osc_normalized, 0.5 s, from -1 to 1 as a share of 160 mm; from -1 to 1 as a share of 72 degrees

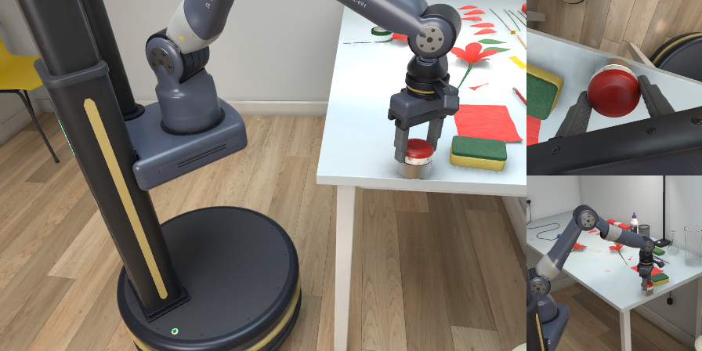R 315 -472 789, 0 0 -100, -98 19 0, 61. Camera -247 -873 1236, 39 70 -60, 83 -55 -9

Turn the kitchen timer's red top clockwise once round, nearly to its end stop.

[0.005, -0.003, 0.000, 0.001, 0.000, -0.793, 0.07]
